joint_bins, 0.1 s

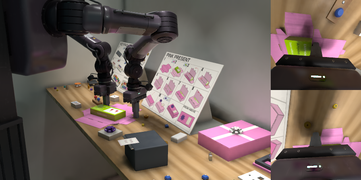R joints 83 40 -112 99 -67 -11 61, 437 -194 792, 0 -5 -100, -100 6 -1, 0. L joints 89 6 -121 84 -56 3 76, 445 -13 794, 0 -5 -100, 100 -6 0, 0. Torso joints 739. Base. Camera -580 -913 1265, 79 56 -27, 57 -82 -2

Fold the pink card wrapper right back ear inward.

128 128 128 128 128 128 128 1 128 128 128 128 128 128 128 0 128 128 128 128
